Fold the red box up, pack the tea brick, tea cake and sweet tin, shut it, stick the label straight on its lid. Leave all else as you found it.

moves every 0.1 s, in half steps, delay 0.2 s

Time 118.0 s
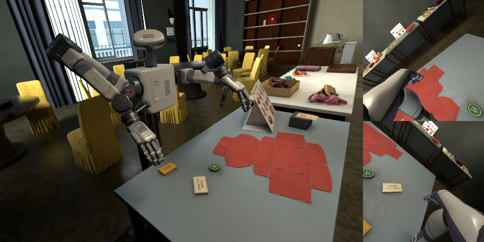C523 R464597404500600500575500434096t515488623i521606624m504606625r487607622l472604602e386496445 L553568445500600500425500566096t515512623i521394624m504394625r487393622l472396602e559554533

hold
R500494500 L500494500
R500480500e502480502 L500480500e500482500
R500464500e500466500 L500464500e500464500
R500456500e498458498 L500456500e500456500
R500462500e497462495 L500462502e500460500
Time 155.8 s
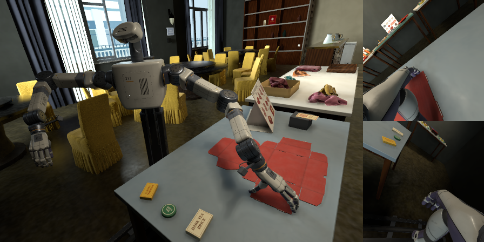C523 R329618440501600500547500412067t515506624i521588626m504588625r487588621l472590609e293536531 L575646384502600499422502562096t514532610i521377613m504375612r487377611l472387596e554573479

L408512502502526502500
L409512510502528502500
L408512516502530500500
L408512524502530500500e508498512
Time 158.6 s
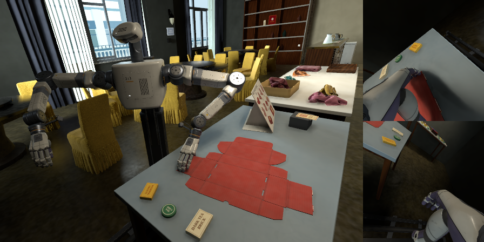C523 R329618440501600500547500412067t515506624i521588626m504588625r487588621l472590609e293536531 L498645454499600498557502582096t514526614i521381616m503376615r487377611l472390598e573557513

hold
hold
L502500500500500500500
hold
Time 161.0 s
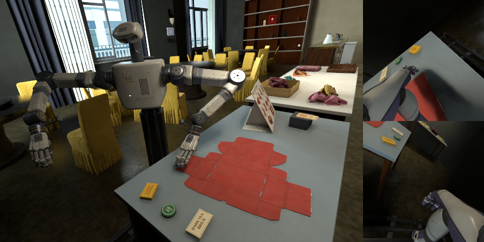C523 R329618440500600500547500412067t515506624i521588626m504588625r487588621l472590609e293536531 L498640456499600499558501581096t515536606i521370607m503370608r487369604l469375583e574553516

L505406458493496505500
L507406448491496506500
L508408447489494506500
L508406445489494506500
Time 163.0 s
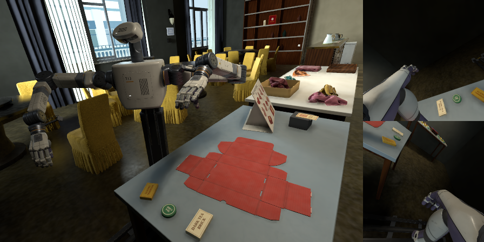C523 R329618440500600500547500412067t515506624i521588626m504588625r487588621l472590609e293536531 L504557413485594470542534584096t515537606i521370607m503370608r487369604l469375583e573545507

B498502520
B496503530
B495504539
B495505546
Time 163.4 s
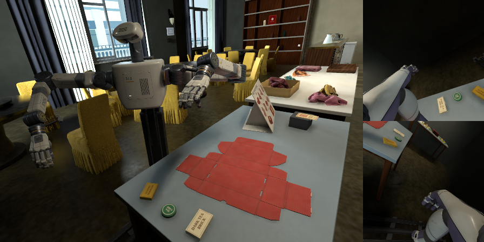C523 R332619437501600500550500413067t515506624i521588626m504588625r487588621l472590609e294536528 L508557415486594469539534586096t515537606i521370607m503370608r487369604l469375583e575545511

B495505554
B494506561
B493508567
B493510571
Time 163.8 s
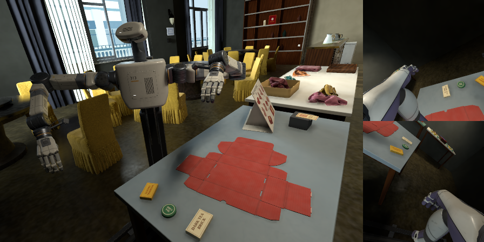C523 R350618427500600500561500421067t515506624i521588626m504588625r487588621l472590609e300536511 L527557428490594468527534590096t515537606i521370607m503370608r487369604l469375583e580545533

B493510576
B493511580
B494512582
B494512581
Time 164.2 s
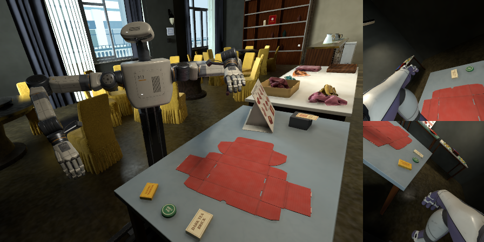C523 R382618414500600500577500436067t515506624i521588626m504588625r487588621l472590609e315537486 L554557454497594466507534594096t515537606i521370607m503370608r487369604l469375583e584545567

B495512580
B496512580
L500500500 B497512578
B498511572
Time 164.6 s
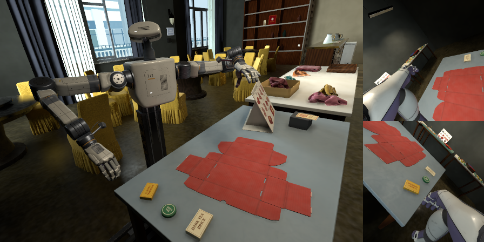C523 R421618409500600501590500456067t515506624i521588626m504588625r487588621l472590609e338537462 L579557489506594467484534593096t515537606i521370607m503370608r487369604l469375583e580545606

B499511569
B500510563
B499508556
B499507549
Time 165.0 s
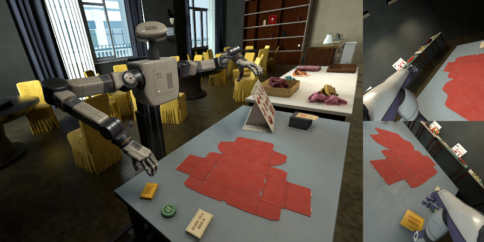C523 R458618411500600501597500477067t515506624i521588626m504588625r487588621l472590609e366537444 L594557524513594469464534587096t515537606i521370607m503370608r487369604l469375583e569545639

B501506541
B501505532
B500503523
B500502513
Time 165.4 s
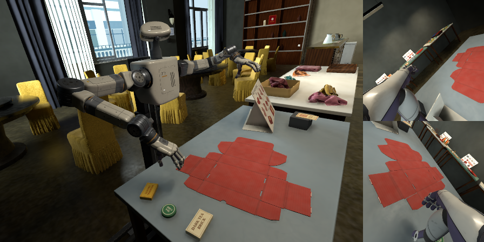C523 R482618417500600500600500492067t515506624i521588626m504588625r487588621l472590609e386536436 L600557550518594471451534580096t515537606i521370607m503370608r487369604l469375583e558545659

hold
hold
hold
hold
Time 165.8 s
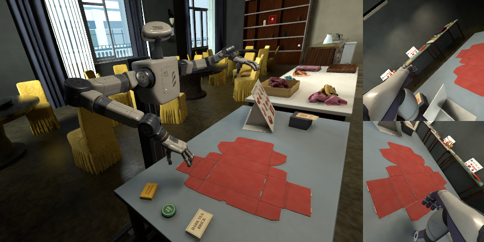C523 R490618419500600500600500497067t515506624i521588626m504588625r487588621l472590609e393536434 L601557557519594472448534578096t515537606i521370607m503370608r487369604l469375583e554545664

hold
hold
hold
hold
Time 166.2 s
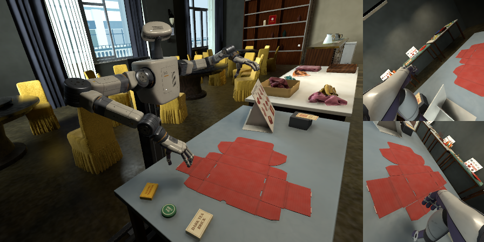C523 R490618419500600500600500497067t515506624i521588626m504588625r487588621l472590609e393536434 L601557557519594472448534578096t515537606i521370607m503370608r487369604l469375583e554545664

Ri500501500
Rt500493500i500509498m500504499r500502500
Rt498478497i500524493m500517497r500511498l500504498
Rt498468490i500535486m500532490r500522495l499512494
Rt501467483i500531484m500532487r500533488l498526484
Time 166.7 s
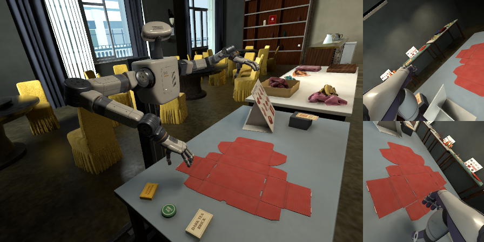C523 R490618419500600500600500497074t515502625i521593625m504590625r487589621l472591609e393536434 L601557557519594472448534578096t515537606i521370607m503370608r487369604l469375583e554545664

Rt501478485i500519488r500531485l497529480
Rt501489490m500513491l497524480
Rt500493494r500509494
Rt501498497
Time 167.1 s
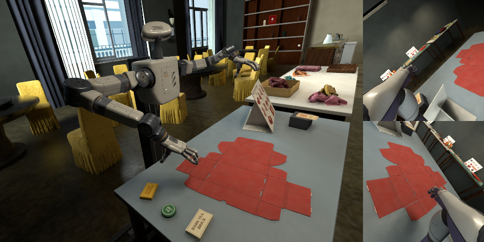C523 R490618419500600500600500497096t515467611i521628608m504624612r487625608l470617592e393536434 L601557557519594472448534578096t515537606i521370607m503370608r487369604l469375583e554545664

Rl500502498
R499504504500498500500
R500508512502492502500
R502514523502484502500
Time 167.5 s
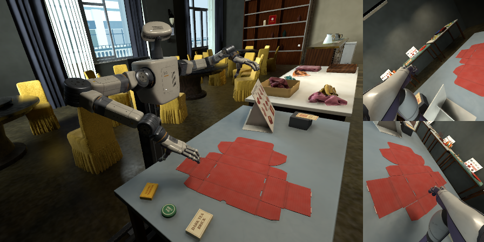C523 R490618419500600500600500497096t515463606i521629607m504630608r487630605l469625583e393536434 L601557557519594472448534578096t515537606i521370607m503370608r487369604l469375583e554545664

R506520534501476504500
R510524546501468504500
R512524555504460503500
R515522562504452503500e521546487
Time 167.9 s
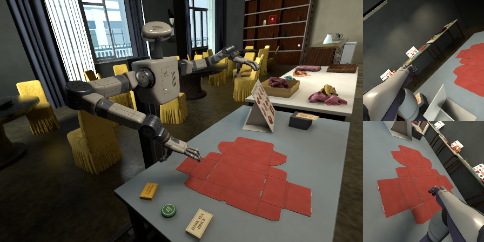C523 R490622425498600501599502511096t516463606i521629607m504630608r487630605l470624584e394539433 L601557557519594472448534578096t515537606i521370607m503370608r487369604l469375583e554545664

R519518566502446500500e529544485
R522514569502444498500e538530482
R521508565501444496500e544520482
R518502560501444496500e542514483
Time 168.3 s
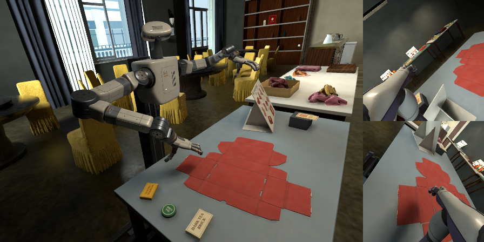C523 R494626438496600501589503546096t516463606i521629607m504630608r487630605l470624584e398548431 L601557557519594472448534578096t515537606i521370607m503370608r487369604l469375583e554545664

R513500553501448496500e541512485
R511498543501456496500e535508488
R509498530501466496500e528506491
R505498519500478498500e519500493
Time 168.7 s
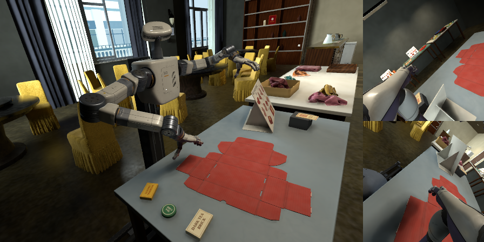C523 R497627451499600501564500577096t516463606i521629607m504630608r487630605l470624584e407552427 L601557557519594472448534578096t515537606i521370607m503370608r487369604l469375583e554545664

R503498509500490498500
hold
hold
hold
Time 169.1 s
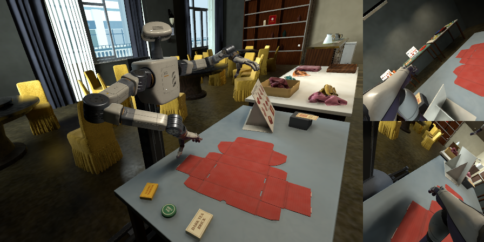C523 R498626454501600500553499585096t516463606i521629607m504630608r487630605l470624584e412552426 L601557557519594472448534578096t515537606i521370607m503370608r487369604l469375583e554545664

R500526500
R500552500
R500562502
R500562500500500502500
R500558500
